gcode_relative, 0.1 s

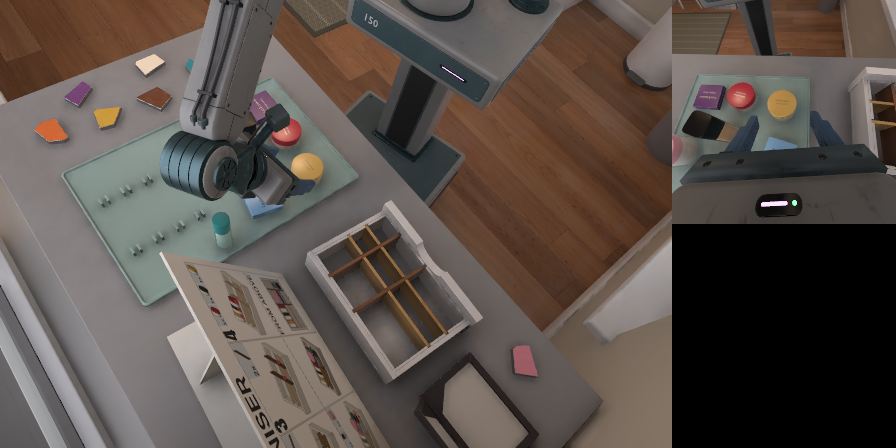R 558 43 80, -69 8 -72, 10 99 1, 74. Camera 904 291 721, -44 -18 -88, -60 78 14

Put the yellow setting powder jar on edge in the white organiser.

G91 G1 X-6.0 Y-0.7 Z-11.3 A-0.4 B0.2 C0.0 S73.9
